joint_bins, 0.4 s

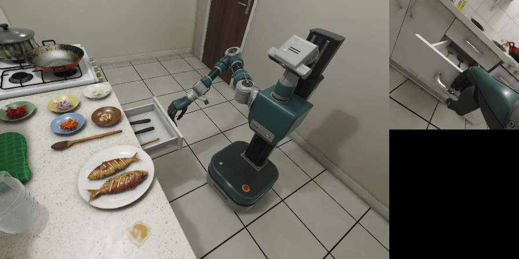R joints 81 130 -106 140 -143 19 -135, 320 -388 39, 33 -1 -94, 94 -4 33, 26, tips 15 27 124, 20 68 125, 4 69 125, -12 69 122, -27 70 109. Torso joints 264. Camera 809 250 783, -51 -49 -71, -77 62 12

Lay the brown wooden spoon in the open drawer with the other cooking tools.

81 145 188 138 171 115 123 68 128 128 129 128 128 128 128 125 128 128 128 128 128 128 128 128
